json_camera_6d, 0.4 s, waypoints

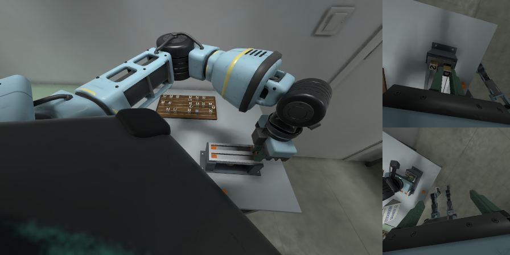R 314 63 54, 0 63 78, 65 59 -48, 110. L 208 84 400, 0 63 78, -7 78 -62, 17. Base. Head 50 51. Camera 476, 0 -63 -78
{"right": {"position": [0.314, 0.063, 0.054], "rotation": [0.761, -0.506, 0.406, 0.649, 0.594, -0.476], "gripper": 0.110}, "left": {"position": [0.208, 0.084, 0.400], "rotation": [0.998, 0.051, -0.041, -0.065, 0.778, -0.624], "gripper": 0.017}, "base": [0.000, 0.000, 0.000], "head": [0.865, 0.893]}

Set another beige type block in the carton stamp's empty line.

{"right": {"position": [0.314, 0.063, 0.054], "rotation": [0.761, -0.506, 0.406, 0.649, 0.594, -0.476], "gripper": 0.110}, "left": {"position": [0.210, 0.090, 0.408], "rotation": [0.998, 0.051, -0.041, -0.066, 0.778, -0.625], "gripper": 0.000}, "base": [0.000, 0.000, 0.000], "head": [0.863, 0.892]}
